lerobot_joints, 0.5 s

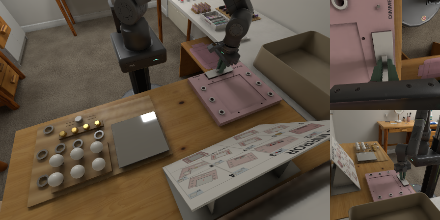R joints -49 47 93 10 43 -49, 388 318 53, -12 3 -99, -99 -1 12, 11. Torso joints 464. Base. Camera 858 -136 553, -56 19 -81, 36 93 -3
{"j1.pos": -49.0, "j2.pos": 47.5, "j3.pos": 93.0, "j4.pos": 9.5, "j5.pos": 43.0, "j6.pos": -48.7, "grip.pos": 10, "t1.pos": 464.0, "forward.pos": 0.0, "left.pos": 0.0, "turn_left.pos": 0.0}

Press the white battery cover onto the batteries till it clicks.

{"j1.pos": -49.0, "j2.pos": 48.5, "j3.pos": 93.1, "j4.pos": 9.2, "j5.pos": 42.3, "j6.pos": -48.6, "grip.pos": 0, "t1.pos": 464.0, "forward.pos": 0.1, "left.pos": -0.2, "turn_left.pos": 0.0}
